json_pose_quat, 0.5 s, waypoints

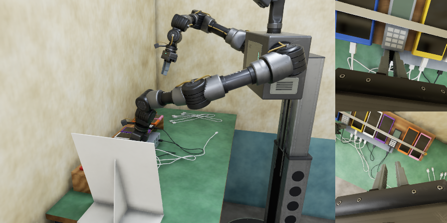R 560 -233 423, 29 11 -95, 38 -93 0, 20. L 704 124 114, 30 -9 -95, -28 -96 0, 11. Base. Camera 541 1330 732, 0 -94 -33, -100 0 0
{"right": {"position": [0.560, -0.233, 0.423], "rotation": [0.029, -0.969, -0.189, -0.154], "gripper": 0.020}, "left": {"position": [0.704, 0.124, 0.114], "rotation": [0.022, 0.977, -0.139, 0.158], "gripper": 0.011}, "base": [0.000, 0.000, 0.000]}

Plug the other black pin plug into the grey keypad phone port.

{"right": {"position": [0.560, -0.232, 0.424]}, "left": {"position": [0.702, 0.126, 0.113], "rotation": [0.019, 0.978, -0.139, 0.155], "gripper": 0.026}, "base": [0.000, 0.000, 0.001]}
